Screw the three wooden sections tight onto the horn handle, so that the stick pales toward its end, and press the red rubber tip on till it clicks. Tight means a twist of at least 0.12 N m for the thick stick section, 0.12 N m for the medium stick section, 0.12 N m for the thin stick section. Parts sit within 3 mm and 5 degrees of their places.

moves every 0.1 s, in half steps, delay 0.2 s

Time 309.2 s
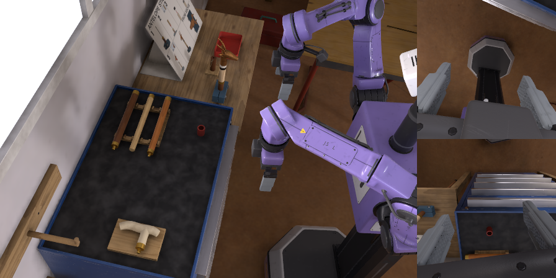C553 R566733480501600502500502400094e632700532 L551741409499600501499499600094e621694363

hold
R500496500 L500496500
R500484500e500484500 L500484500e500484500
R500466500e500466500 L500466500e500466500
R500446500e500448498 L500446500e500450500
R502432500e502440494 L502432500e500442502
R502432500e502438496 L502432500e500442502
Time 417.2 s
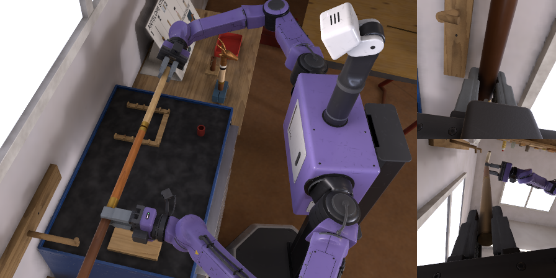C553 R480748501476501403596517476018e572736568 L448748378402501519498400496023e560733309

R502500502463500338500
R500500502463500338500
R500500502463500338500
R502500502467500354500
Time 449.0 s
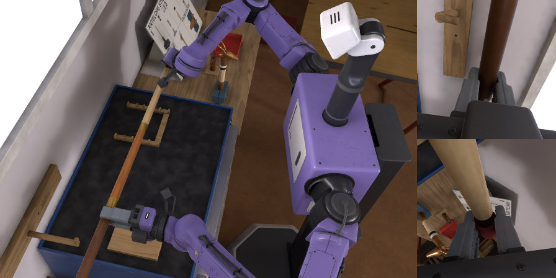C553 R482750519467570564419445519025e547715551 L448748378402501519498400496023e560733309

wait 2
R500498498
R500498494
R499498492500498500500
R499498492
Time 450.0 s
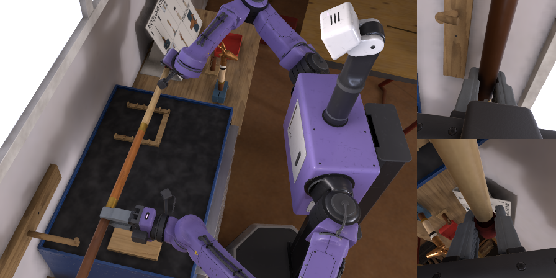C553 R481750518467570564419445518025e546714550 L448748378402501519498400496023e560733309

R497500486
R497498486
R499498486
R499498486
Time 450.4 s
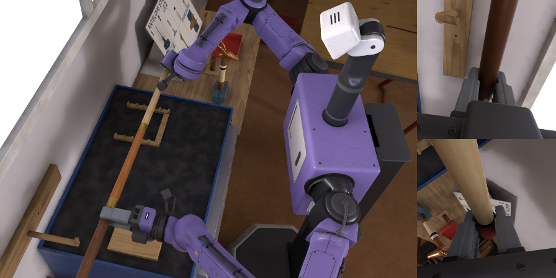C553 R481750516467570564419445518025e545714549 L448748378402501519498400496023e560733309

R499500486e493490489
R497500488e495488490
hold
hold
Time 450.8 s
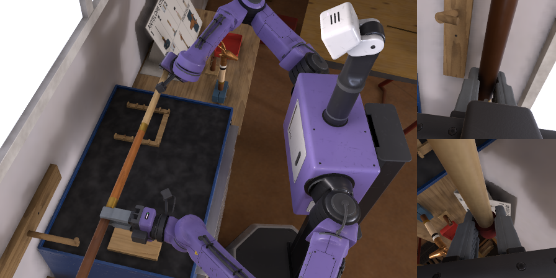C553 R480750514467570564419445518025e543713547 L448748378402501519498400496023e560733309

hold
hold
R501498492
R501498486
R498498480
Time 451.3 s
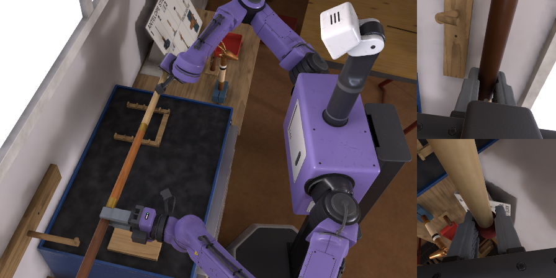C553 R480750513467570564419445518025e543712547 L448748378402501519498400496023e560733309

R498498478
R496498478
R496500478
R496498476
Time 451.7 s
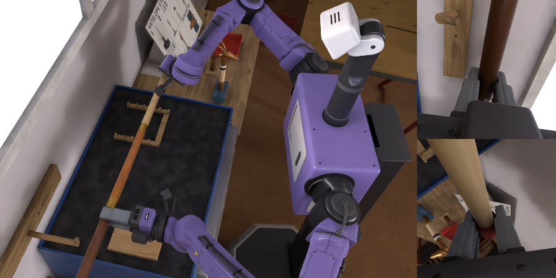C553 R479750511467570564419445519025e542711545 L448748377402501519498400496023e560733309

R498498476
R498498478
R499498482
hold
